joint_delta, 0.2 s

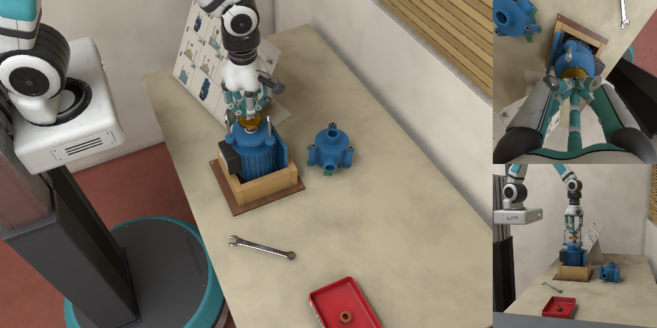R joints 13 14 129 0 38 -163, 449 -93 261, -1 0 -100, -86 51 0, 10, tips 0 -13 146, 12 -4 147, 8 11 147, -8 10 147, -12 -4 147. Torso joints 750. Base. Camera 230 -786 973, 17 60 -78, 93 -37 -8

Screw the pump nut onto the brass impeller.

R500501500499499461499t500500500i500500500m499499500r500500500l501500500 B500500500
